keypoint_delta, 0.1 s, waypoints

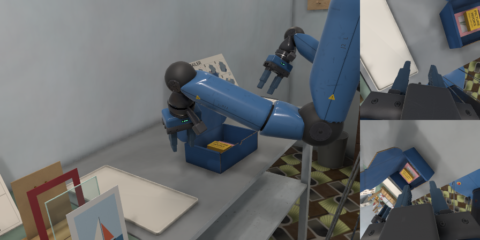R 310 323 1220, -53 82 -21, 81 57 14, 40. L -21 359 827, -5 92 40, 95 -8 29, 40. Base. Camera 535, -3 33 94, 100 8 0

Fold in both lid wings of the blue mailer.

R491500509485481500481488481 L489494516513496501509497514 B499500500
